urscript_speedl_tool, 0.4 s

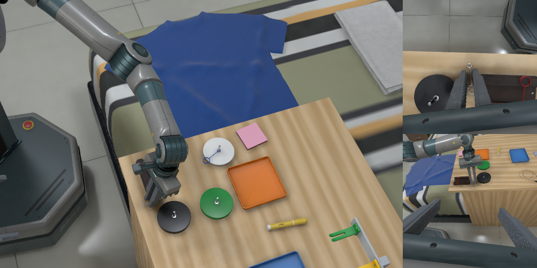R -383 1220 518, 66 65 39, 30 25 -92, 128. L -58 1522 681, -23 97 -13, -51 0 86, 13. Camera 1539, 5 86 51, 100 -6 0

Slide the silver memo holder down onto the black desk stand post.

speedl(in_tool([0.000, 0.000, 0.000, 0.00, 0.00, 0.00]), a=5) # right
rq_move(0) # right
speedl(in_tool([-0.002, 0.002, 0.006, 0.01, 0.01, 0.02]), a=5) # left
rq_move(228) # left
